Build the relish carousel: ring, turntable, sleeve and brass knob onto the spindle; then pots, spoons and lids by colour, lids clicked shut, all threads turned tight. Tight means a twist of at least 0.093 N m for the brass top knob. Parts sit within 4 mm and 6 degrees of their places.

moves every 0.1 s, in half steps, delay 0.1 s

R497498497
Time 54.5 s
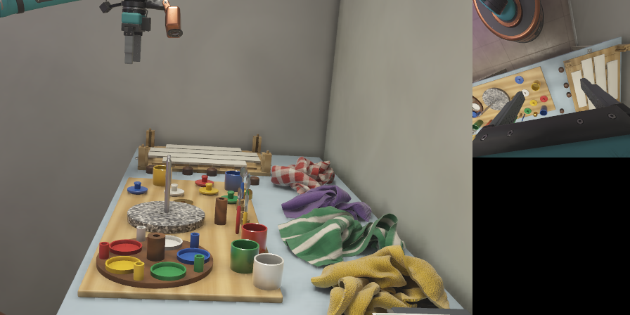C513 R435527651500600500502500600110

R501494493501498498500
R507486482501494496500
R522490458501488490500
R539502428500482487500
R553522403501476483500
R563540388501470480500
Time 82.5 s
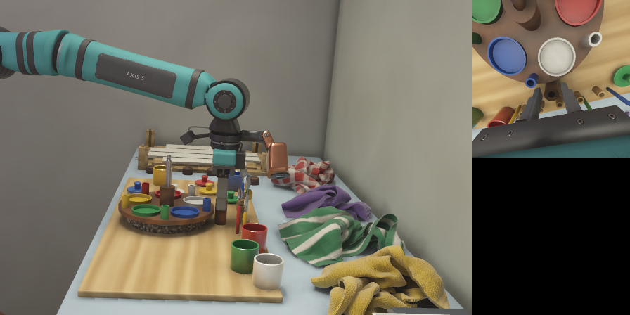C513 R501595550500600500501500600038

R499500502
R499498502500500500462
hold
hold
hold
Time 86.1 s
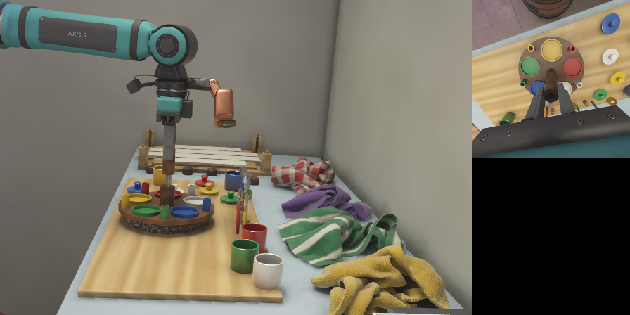C513 R471570549500600500501500600025

R497520500
hold
hold
hold
R499498502500500500513
hold
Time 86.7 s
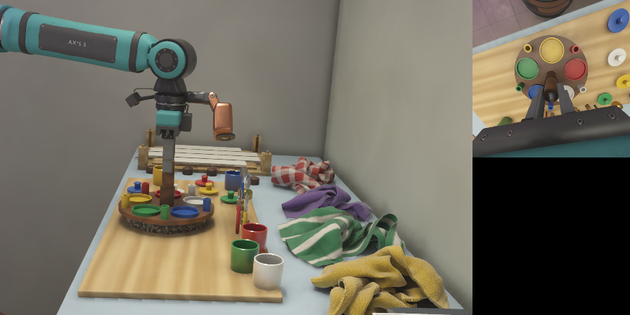C513 R471576549500600500501500600025

hold
R497498500
R497490500
R497476500498498499500
R501452508498490499500
R505428522500480500500
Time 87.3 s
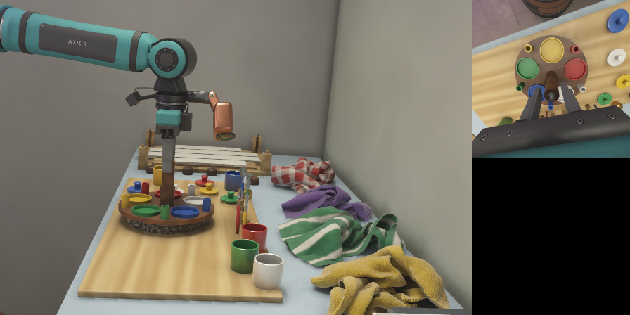C513 R471574549500600500501500600038

R519426549500468500500
R533442582500462500500
R549474609500458500500
R562502622500454500500
R572522623500454500500
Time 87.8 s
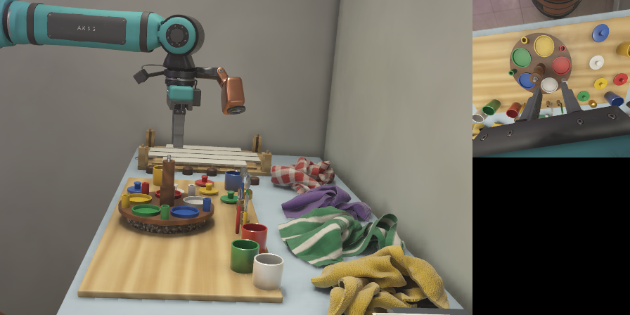C513 R476563560500600500481500598038

R581536618500452500500
R588546610502454501505
R594554602503452500500
R599558593503452500500
R604564585501452498500
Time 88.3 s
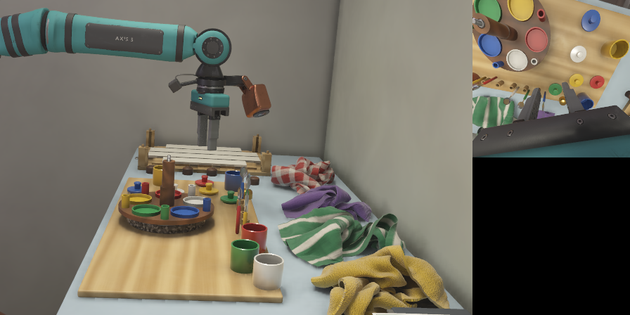C513 R493570584499600499449500586043

R603570573501454498500
R599576562501456498500
R581572547501462498500
R555562531500472500500
R531542516501482498500
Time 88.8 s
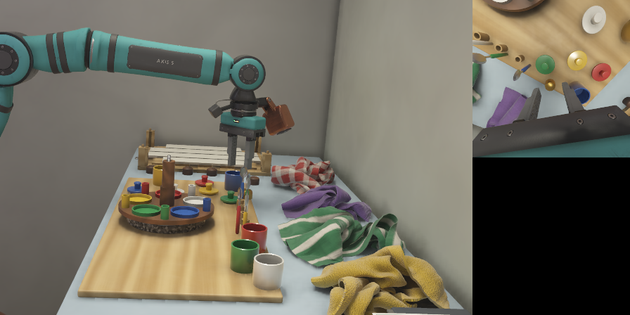C513 R515587600500600500423500564043

hold
R503506503501496498500
hold
hold
R498498499
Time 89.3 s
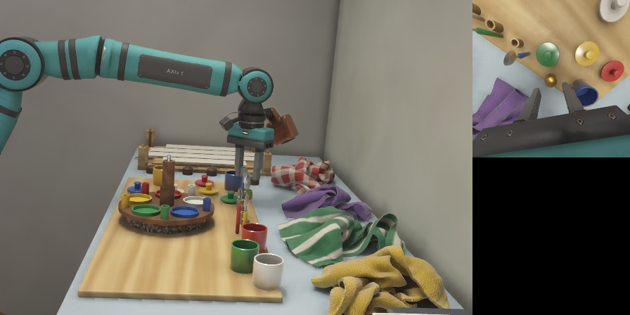C513 R517591602500600500419500559043

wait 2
R498512499
R498528499
R498550499
R497564500
R497558500
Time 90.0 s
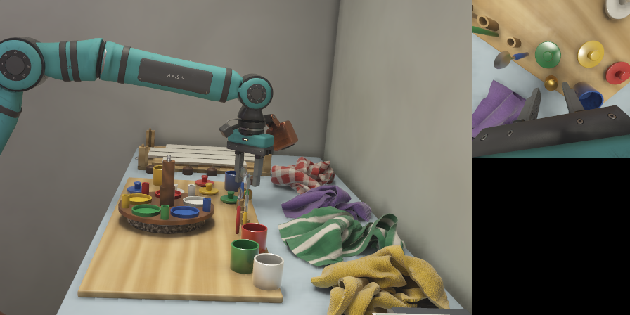C513 R517596601500600500419500559043

R496540499
R498520499
hold
R498500499
R497498500500500500460
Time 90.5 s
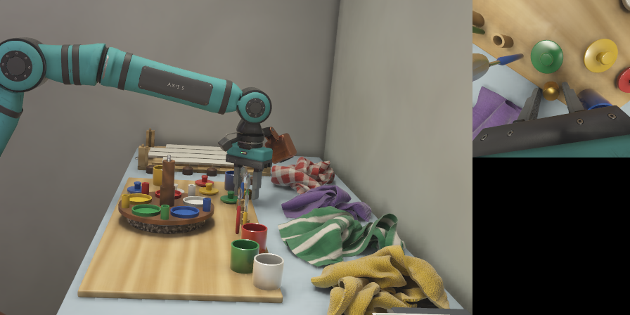C513 R517603601500600500419500559043

R497496500500500500460
R497498500500500500469
hold
R498496499
R498484499
R497468497500498500500
R488442495500490500500
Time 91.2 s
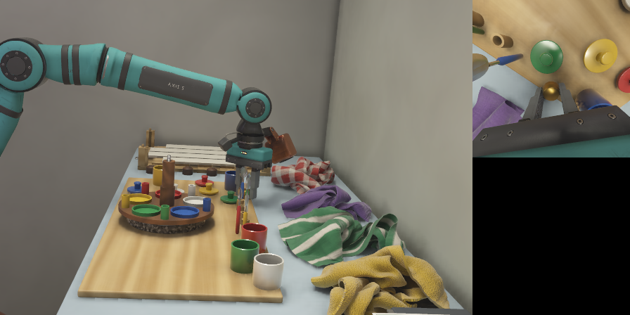C513 R517603601500600500419500559031

R478422489500478500500
R458410478500466500500
R440412468500460500500
R428420458500456500500
R422426453500454500500
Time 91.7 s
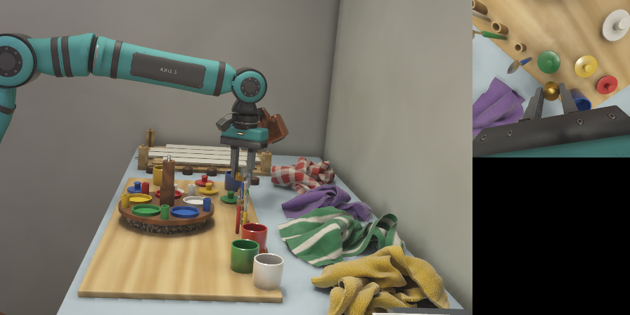C513 R512589599500600500411500545031

R420434446500452500500
R420438443500452500500
R421442436499452502500
R422444432500454500500
R425448427499454502500
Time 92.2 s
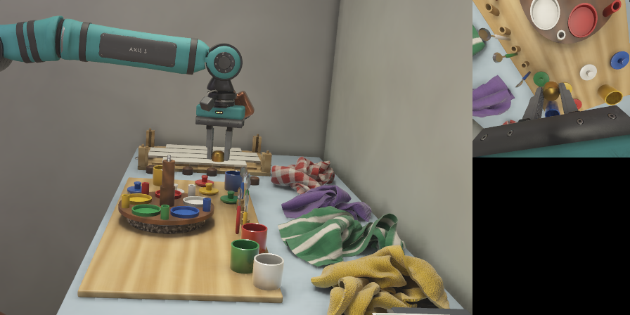C513 R495575586500600500400500509031

R428452421500454500500
R433454418499452502500
R434460414499452502500
R438462409499452502500
R443468406500454500500
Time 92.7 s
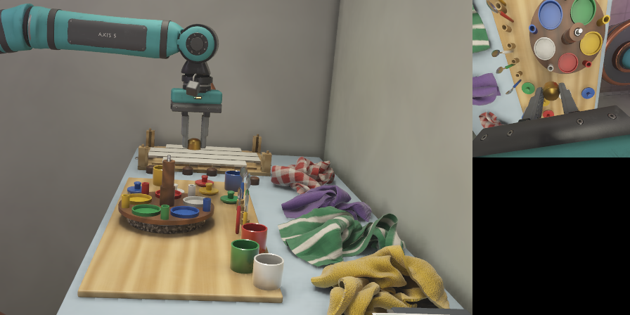C513 R482567571500600500402500479031

R450474404500454500500
R455484407500458500500
R467498428497466500500
R479510451497474500500
R489512475
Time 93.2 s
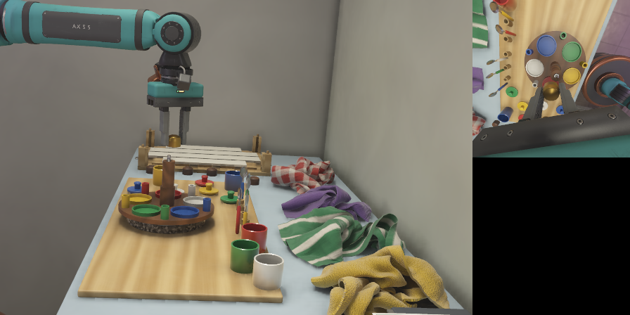C513 R473562553500600501414501450031

hold
R497500497500498500500
hold
hold
hold
hold
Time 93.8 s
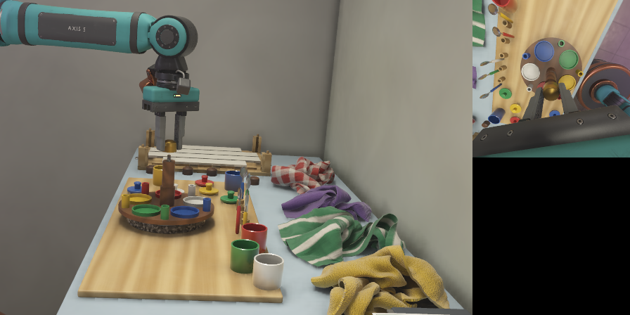C513 R472564549500600500417500444031

hold
R497498503
hold
hold
R499496502
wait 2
R499504502
R499510502
R497516500
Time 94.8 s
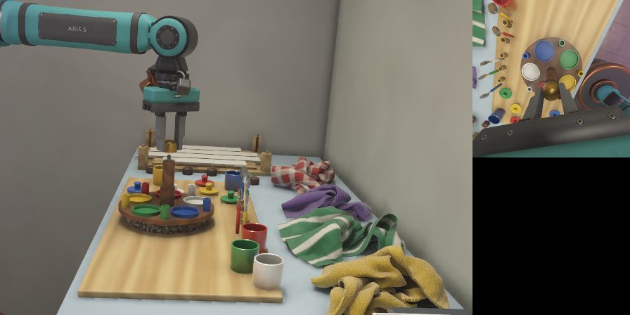C513 R472565549500600500417500444031

R497516500
R497516500
R499512502
R499508502
hold
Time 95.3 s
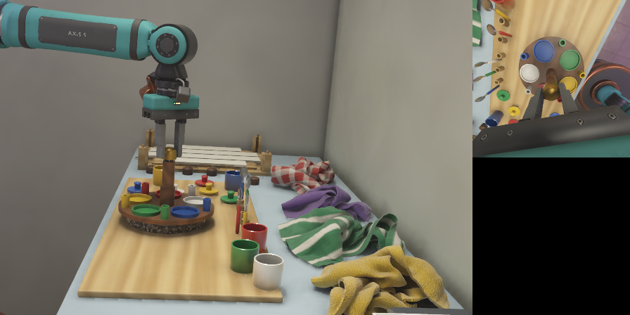C513 R472569549500600500417500444031

hold
R499500502500542500505
R499500502500586500500
R499500502500620500500
R497500500500632500500
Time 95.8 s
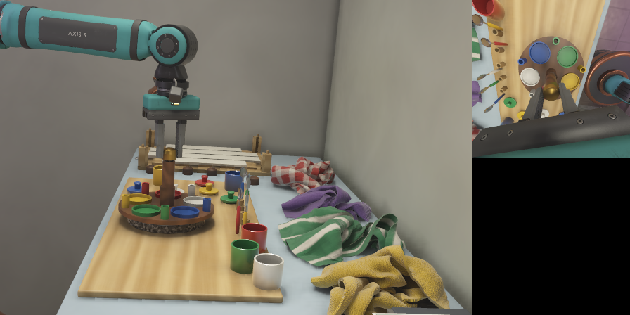C513 R472569549500600500405500468031

R497500500500636500500
R497500500500636500500
R497500500500636500500
R497500500500636500500
R497500500500638500500
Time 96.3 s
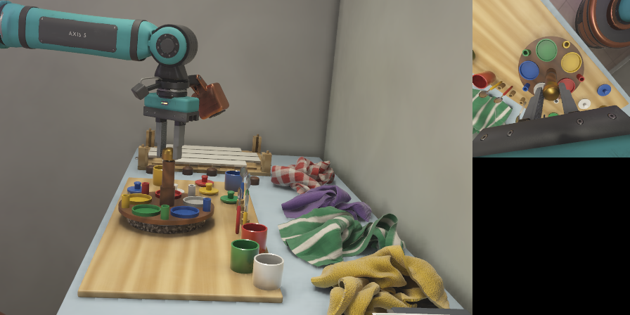C513 R472569549500600500419500559031

R497500500500638500500
R497500500500638500500
R497500500500636500500
R497500500500636500500
R499500502500636500500
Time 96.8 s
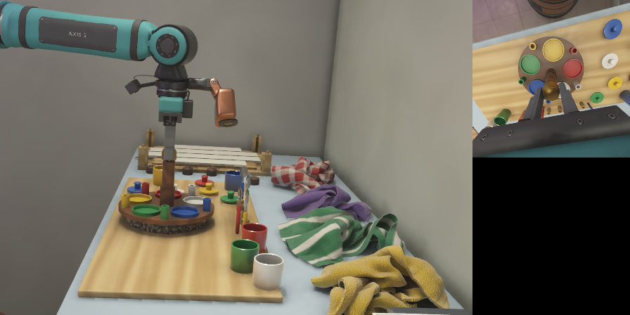C513 R472569549500600500503500600031

R499500502500636500500
R499500502500636500500
R497500500500636500500
R497500500500636500500
R497500500500636500500
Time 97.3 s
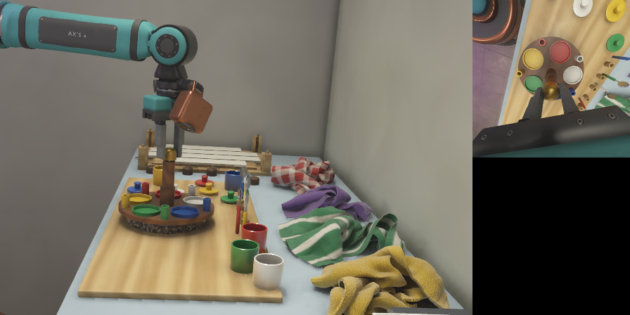C513 R472569549500600500584500554031

R499500502500636500500
R499500502500636500500
R499500502500636500500
R499500502500636500500
R499500502500636500500
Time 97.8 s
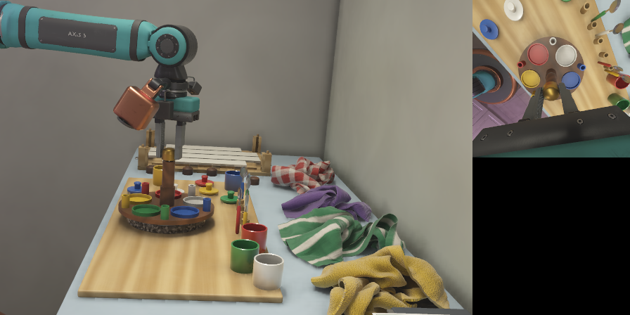C513 R472569549500600500592500461031

R499500502500636500500
R499500502500630500500
R499500502500608500500
R499500502500578500500
R499498502500544500500
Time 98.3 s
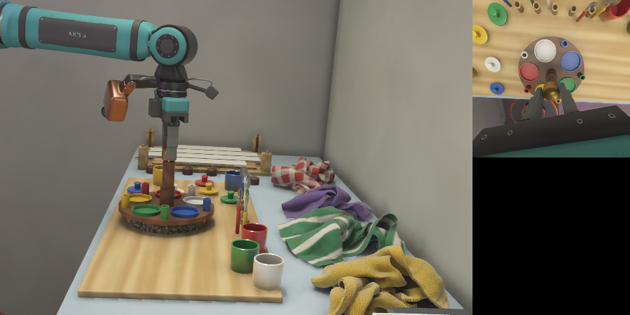C513 R472569549500600500528500404031

hold
R499498502500508500500
hold
hold
hold
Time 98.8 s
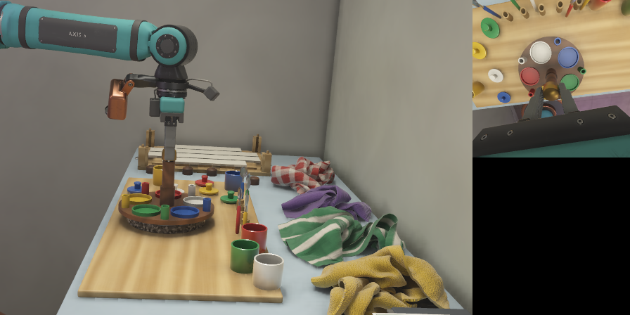C513 R472569549500600500514500401031

R499500502500494500510
R499500502500480500509
R497500500500442500500
R497498500500402500500
R497496500500372500500
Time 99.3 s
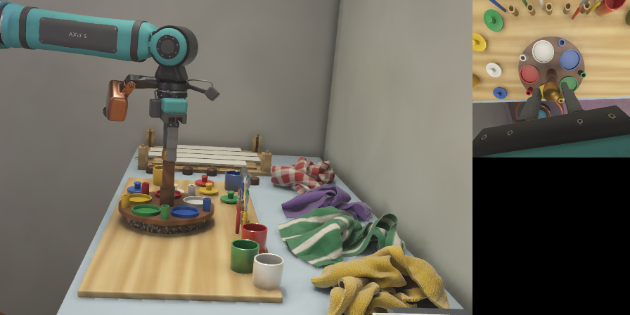C513 R472569549500600500531500405040

R499496502500358500500
R499498502500354500500
R497498500500354500500
R497498500500354500500
R497498500501354498500
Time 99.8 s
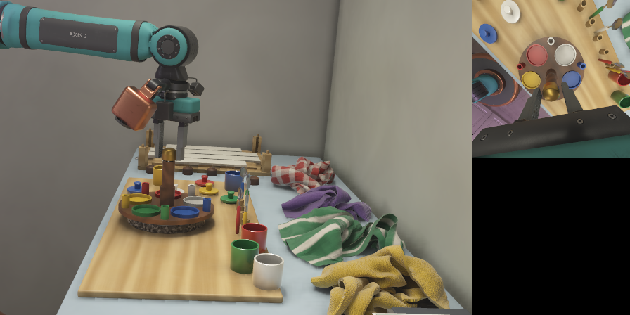C513 R472569549499600500597501475040

R499498502501354498500
R497498503500354497500
R497496503498354499500
R496496502498354499500
R497496500500354500500
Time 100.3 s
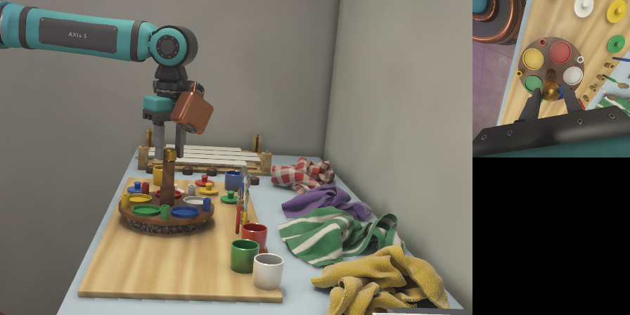C513 R472569550500600500571500571040

R498498499500354500500
R498498499501354498500
R499498502501354498500
R497498500501354498500
R499498502500354500500
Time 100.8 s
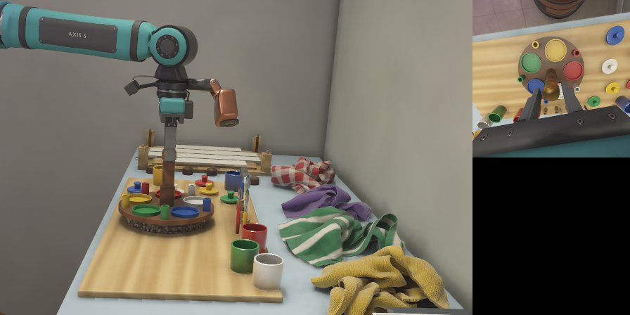C513 R472569549500600500475500597040

R497498500500354500500
R499498502500354500500
R499498502500354500500
R499498502500354500500
R497498500500354500500
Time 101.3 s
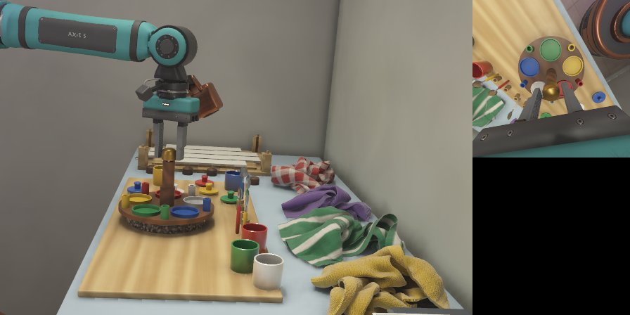C513 R472569550500600500404500527040

R497496500500354500500
R497496500500354500500
R499496502500358500496
R499498502499384502500
R499498502499416502496
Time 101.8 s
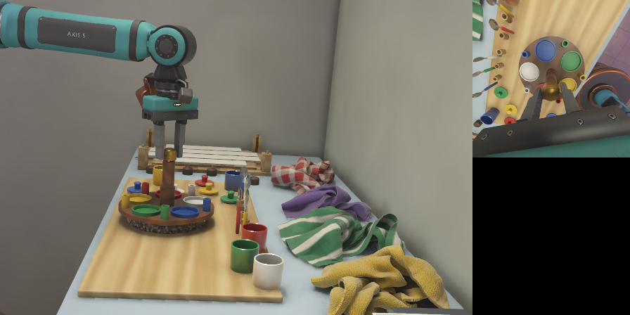C513 R472569549501600500427501431036

R499498502499458502500
R499498502500496500496
R499498502500548500500
R499498502500596500496
R499498502500628500500
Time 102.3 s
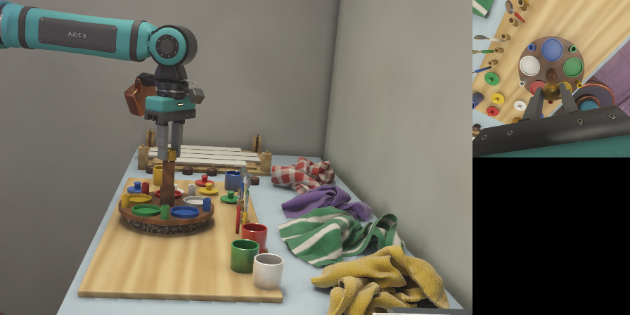C513 R472569550500600500436500423031

R497498500500642500500
R497498500500644500505
R497498500500646500500
R497498500500646500500
R497498500500646500500
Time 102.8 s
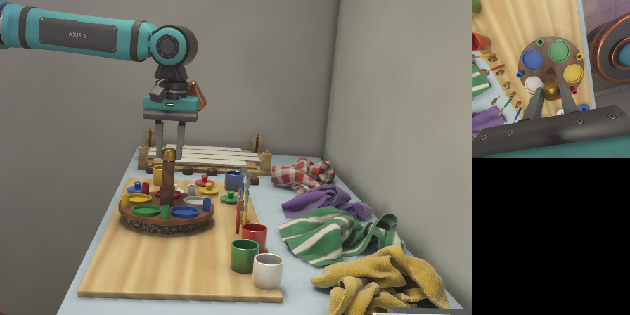C513 R472569550500600500401500513031

R497498500500646500500
R497498500500646500500
R497498500500646500500
R497498500500646500500
R497498500500646500500
